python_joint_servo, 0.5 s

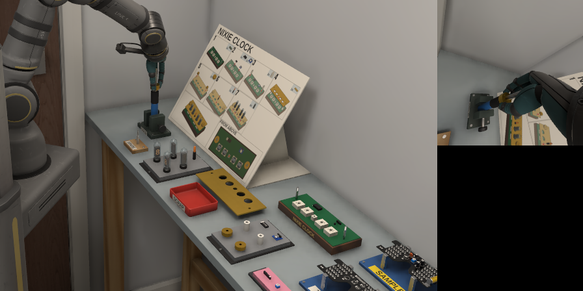R joints 52 14 20 113 34 29 -64, 464 -185 936, -2 -1 -100, 100 7 -2, 15, tips 13 25 104, 20 54 106, 5 52 105. Torso joints 510. Camera -1170 -741 1659, 87 20 -46, 25 -97 6
arm.servo_j([0.916, 0.238, 0.356, 1.964, 0.597, 0.514, -1.123])
arm.gripper.move(0.015)
arm.move_thumb(0.013, 0.025, 0.104)
arm.move_index(0.020, 0.054, 0.106)
arm.move_middle(0.005, 0.052, 0.105)
torso.move(0.510)

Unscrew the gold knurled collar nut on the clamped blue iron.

arm.servo_j([0.989, 0.717, 0.525, 1.325, 0.293, 1.372, -1.929])
arm.gripper.move(0.001)
arm.move_thumb(0.013, 0.037, 0.100)
arm.move_index(0.019, 0.044, 0.103)
arm.move_middle(0.005, 0.045, 0.102)
